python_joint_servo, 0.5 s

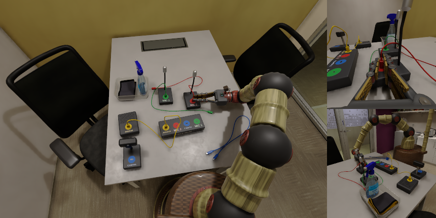R joints 23 51 31 69 66 95 28, 622 22 63, -1 99 -13, 100 1 -2, 12. Torso joints 127. Base. Head 3 58. Camera 48 192 854, 52 3 -85, 5 -100 0
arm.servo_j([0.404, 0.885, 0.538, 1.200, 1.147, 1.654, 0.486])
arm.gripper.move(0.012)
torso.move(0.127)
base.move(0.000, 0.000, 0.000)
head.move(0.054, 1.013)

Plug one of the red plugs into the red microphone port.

arm.servo_j([0.406, 0.879, 0.540, 1.205, 1.151, 1.652, 0.483])
arm.gripper.move(0.029)
head.move(0.051, 1.013)
